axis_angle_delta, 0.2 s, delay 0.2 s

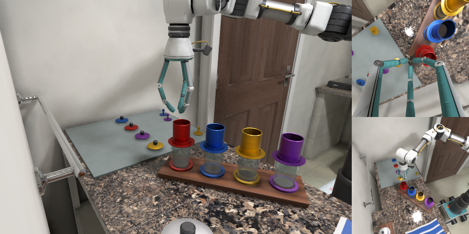R 654 -336 1090, 0 0 -100, 87 50 0, 16, tips 0 -14 200, 12 7 200, -12 7 200. Base. Camera 1043 195 1310, -55 -76 -35, -81 58 1

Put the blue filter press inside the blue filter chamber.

position: -5.0 -10.1 -2.9; rotation: 0.03 0.97 0.23 0.1; gripper: 1.6; thumb: 0.0 0.0 0.0; index: 0.0 0.0 0.0; middle: 0.1 -0.1 0.0
base: 0.0 0.0 0.0
